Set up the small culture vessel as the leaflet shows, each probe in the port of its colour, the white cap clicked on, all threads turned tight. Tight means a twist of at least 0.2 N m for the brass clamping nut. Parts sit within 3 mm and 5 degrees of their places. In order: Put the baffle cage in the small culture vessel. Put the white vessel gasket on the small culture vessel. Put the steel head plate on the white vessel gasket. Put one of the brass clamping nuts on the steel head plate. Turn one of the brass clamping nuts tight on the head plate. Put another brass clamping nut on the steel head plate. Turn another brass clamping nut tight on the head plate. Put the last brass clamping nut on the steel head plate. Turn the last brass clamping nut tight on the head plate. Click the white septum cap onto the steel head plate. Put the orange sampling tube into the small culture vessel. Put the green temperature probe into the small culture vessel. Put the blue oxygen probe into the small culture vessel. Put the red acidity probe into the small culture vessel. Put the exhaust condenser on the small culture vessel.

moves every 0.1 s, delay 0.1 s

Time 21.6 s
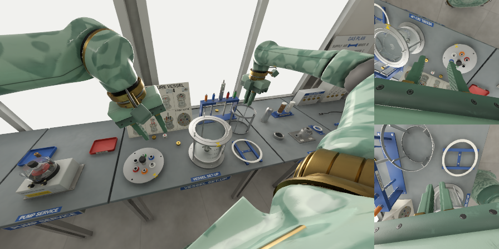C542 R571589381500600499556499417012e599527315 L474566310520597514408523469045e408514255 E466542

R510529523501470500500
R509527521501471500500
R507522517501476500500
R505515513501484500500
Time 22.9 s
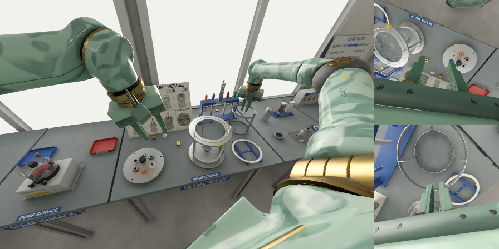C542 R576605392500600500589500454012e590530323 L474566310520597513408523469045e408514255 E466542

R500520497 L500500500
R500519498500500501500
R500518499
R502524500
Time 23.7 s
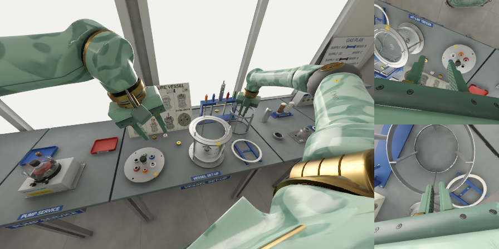C542 R575612393497600501589503454012e589534326 L474566310520597514408523469045e409514256 E466542

R501504504500500500500
hold
L501500502
R500502499
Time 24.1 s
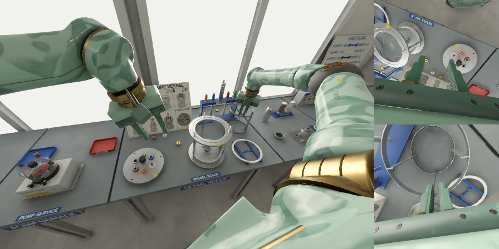C542 R575612392496600501589504454012e589533324 L474566310520597513408523469045e408514255 E466542

hold
R500501500
hold
R500496500
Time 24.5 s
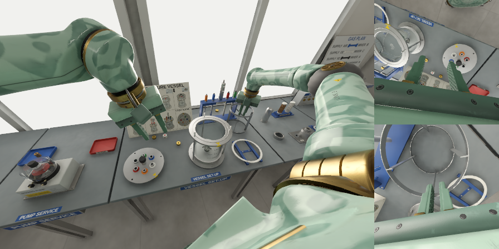C542 R575612392497600501589504454012e589533324 L474566310520597513408523469045e408514255 E466542

R500489500
R496485502500503499500
R493489503499506497500
R493494503499505497500
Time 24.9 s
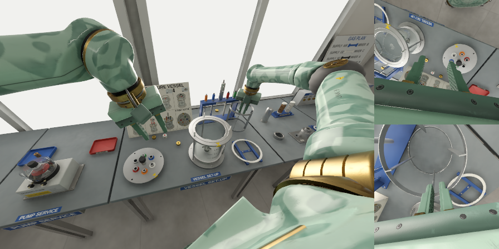C542 R573608393499600500587501451012e587531325 L474566310520597513408523469045e408514255 E466542

hold
hold
R501498499
hold
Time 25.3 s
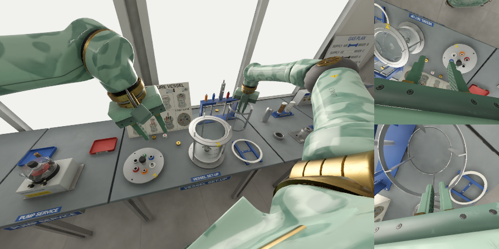C542 R573607393500600499586500449012e586531326 L474566310520597513408523469045e408514255 E466542

hold
hold
hold
R504502496
R507506492
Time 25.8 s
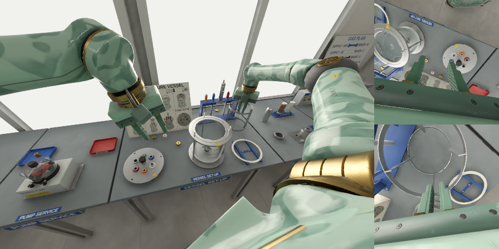C542 R573607393500600499586500449012e586531325 L474566310520597513408523469045e408514255 E466542

R507508492
R505509495
R503507499
R501505501
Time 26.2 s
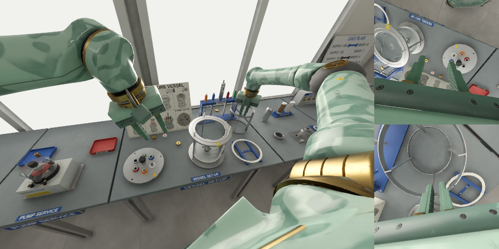C542 R576612390500600499586500449012e589532324 L474566310520597513408523469045e408514255 E466542

R501504502
R502506502
R502508503
R502509504
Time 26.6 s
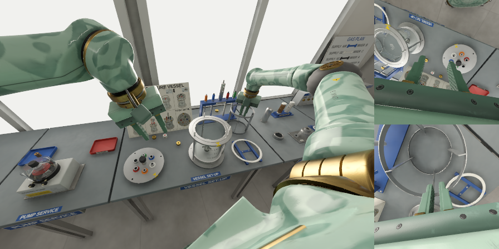C542 R576612392499600500586501449012e588533325 L474566310520597514408523469045e408514256 E466542

hold
hold
R503509501
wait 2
R502510502502501497500
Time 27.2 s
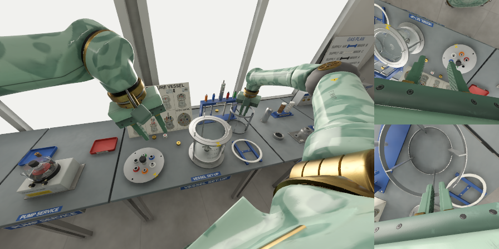C542 R576612392499600500586501449012e588533326 L474566310520597514408523469045e408514256 E466542

R502510503504501496500
R503510503506501495500
R504510503509501493500e507494494
R504510502512502492500e509492493
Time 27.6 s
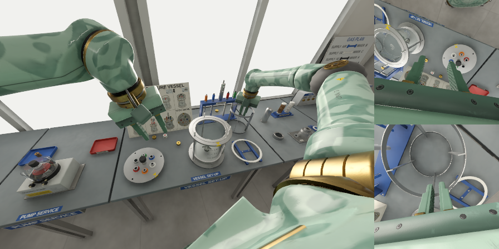C542 R576612393504600507586500448011e590532325 L474566310520597514408523469045e408514256 E466542

R504509502513502491500e512496490
R504509502513501490500e509499493
R504509502513501490500
R504509501512502491500
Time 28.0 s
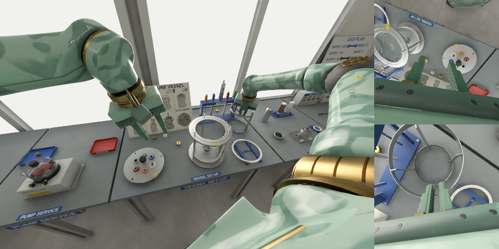C542 R576612393516595526585500447012e595529320 L474566310520597514408523469045e408514256 E466542

R504509501510502493500
R503509501507502495500
R503509501504501496500
R503509501502501498500
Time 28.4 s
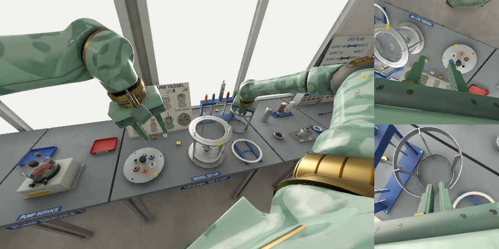C542 R576611394525589539584500445012e596529319 L474566310520597514408523469045e408514256 E466542

hold
hold
R504512502497501501500
R504514504493501503500
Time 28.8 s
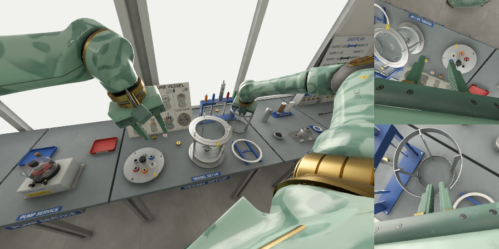C542 R576611394525589539584501445011e596528319 L474566310520597514408523469045e408514256 E466542

R504515502489502506500
R504516501486502509500
R504516500484502510500
R504516499483502510500
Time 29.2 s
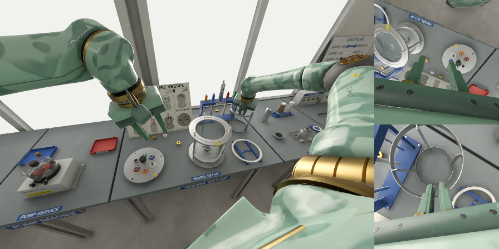C542 R576612395516596525583501444012e594528321 L474566310520597514408523469045e408514256 E466542

R503516499484502509500
R503515499485502509500
R503515498487502507500
R502514498491501504500
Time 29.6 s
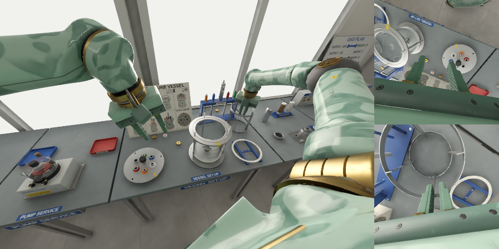C542 R577612394501600504581501441012e587531326 L474566310520597514408523469045e408514256 E466542

R502514499498501499500
R503513499504502495500
R505513500508502491500
R505512501512502488500
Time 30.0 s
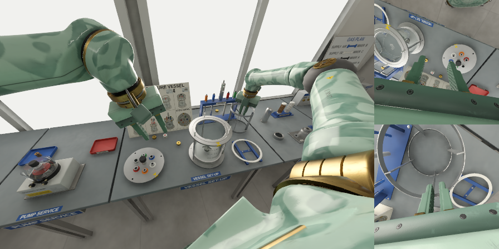C542 R576613395502600505580501440012e586531327 L474566310520597514408523469045e408514256 E466542

R505512501514502487500
R504512501514502487500
R504511501514502487500
R504511501514502488500
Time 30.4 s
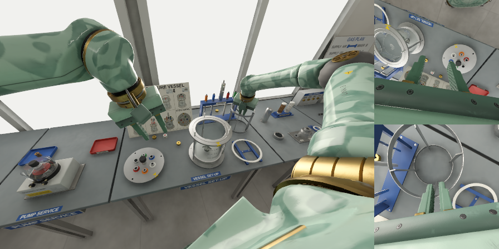C542 R577612395520595525579500438011e591527323 L474566310520597514408523469045e408514256 E466542

R505511501511502490500
R505511501507502493500
R505512501501502498500
R504513500495502503500
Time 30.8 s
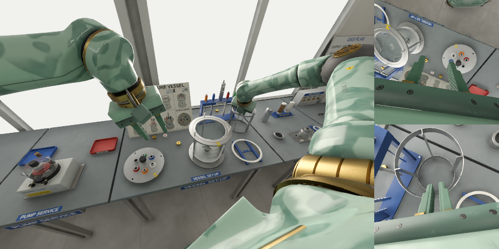C542 R577612395531587538578500437011e590523323 L474566310520597514408523469045e408514256 E466542

R505513500490502507500
R504514499487502510500
R504514499486502511500
R504514498485502512500
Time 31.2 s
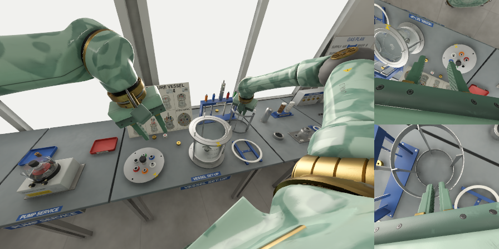C542 R577612395521594526576500435011e590525323 L474566310520597514408523469045e408514256 E466542

R504514498485502512500
R503514498485502511500
R503513497488502509500
R503513498492501506500
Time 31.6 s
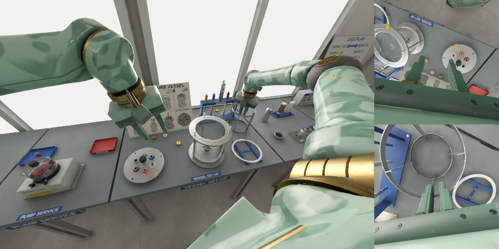C542 R577613395504600506575501433012e587530326 L474566310520597514408523469045e408514255 E466542

R503512498495501502500
R503512498497501500500
hold
hold
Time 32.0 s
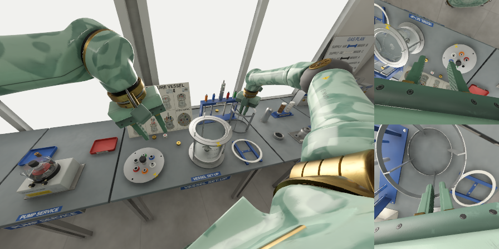C542 R577613395500600502574501433012e585532327 L474566310520597514408523469045e408514256 E466542

R501505498
R500499497498499499500
R500496496498494500500
R501495495499488500500
R502496495500485500500
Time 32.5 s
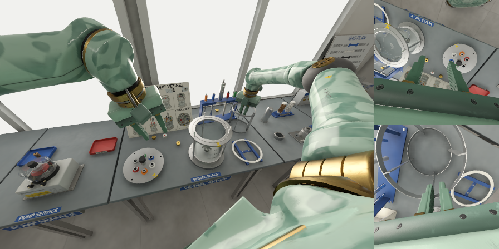C542 R577613393500600500577500436012e585531326 L474566310520597513408523469045e408514254 E466542

R503498496500484500500
R504499497500484499500
R504498498500484499500
R503498498500484500500
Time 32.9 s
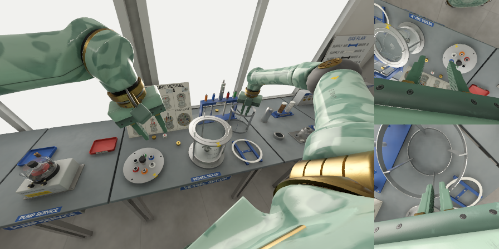C542 R578612392501600500590499456012e588531325 L474566310520597513408523469045e408514255 E466542

R503499498501484500500
R504500498501485500500
R503499499500485500500
R503499500500485500500
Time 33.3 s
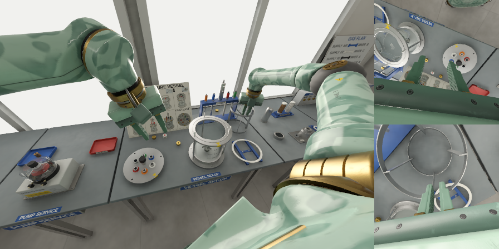C542 R580612391500600500598500482012e590533323 L474566310520597513408523469045e408514255 E466542

R503499502500486500500
R503500502500487500500
R503500502501488500500
R501502504501492500500
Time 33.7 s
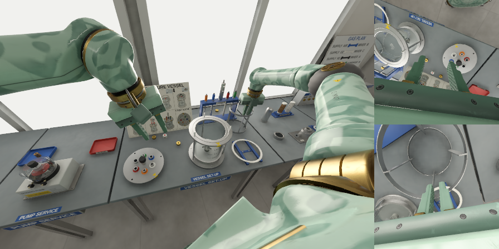C542 R581612392500600499600500502012e589533324 L474566310520597513408523469045e408514255 E466542

R500503506
R499502508
R499502507
hold
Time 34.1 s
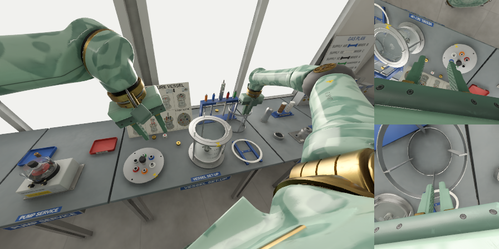C542 R581613395500600500600500509012e587535326 L474566310520597513408523469045e408514255 E466542

hold
hold
R500504502
R500507504
